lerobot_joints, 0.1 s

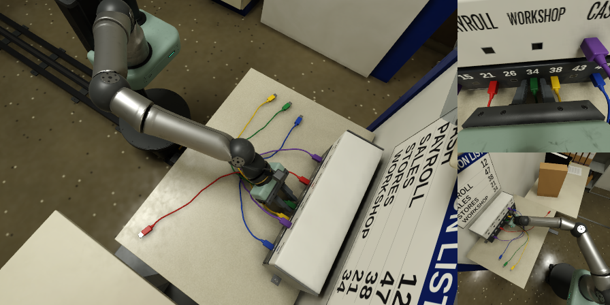R joints 50 75 73 70 82 -29 34, 840 -197 834, 82 0 -58, 0 -100 1, 26. Torso joints 382. Base. Camera 758 -434 1569, -19 34 -92, 84 55 3
{"j1.pos": 49.9, "j2.pos": 75.4, "j3.pos": 72.7, "j4.pos": 70.0, "j5.pos": 81.6, "j6.pos": -28.9, "j7.pos": 34.3, "grip.pos": 24, "t1.pos": 382.3, "forward.pos": 0.0, "left.pos": 0.0, "turn_left.pos": 0.0}

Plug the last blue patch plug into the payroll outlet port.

{"j1.pos": 50.1, "j2.pos": 75.3, "j3.pos": 72.8, "j4.pos": 70.3, "j5.pos": 81.6, "j6.pos": -28.9, "j7.pos": 34.3, "grip.pos": 24, "t1.pos": 382.3, "forward.pos": 0.0, "left.pos": 0.0, "turn_left.pos": 0.0}
